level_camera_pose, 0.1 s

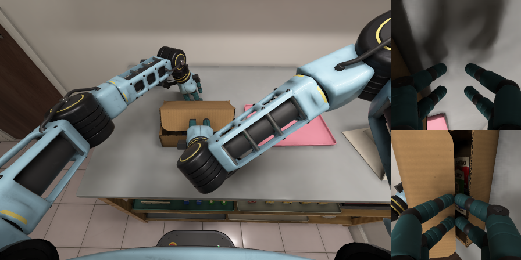R 11 419 287, 0 64 77, 0 77 -64, 0, tips 19 -9 129, 19 6 130, -19 6 130, -19 -8 129. L 3 502 528, 34 91 24, -1 -25 97, 24, tips 19 20 131, 19 -20 131, -19 -21 131, -19 20 131. Base. Head 1 55. Camera 1341, 0 82 58, 100 0 0
R503605322500564577500577436000t500500500i500500500m500500500r500500500 L501625382534591524499475597024t500500500i500500500m500500500r500500500 B500500500 E500500

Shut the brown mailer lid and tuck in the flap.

R503592319500577563499563423044t500478501i500524501m500524501r500478502 L501625382534591525499474597024t500501500m500499500
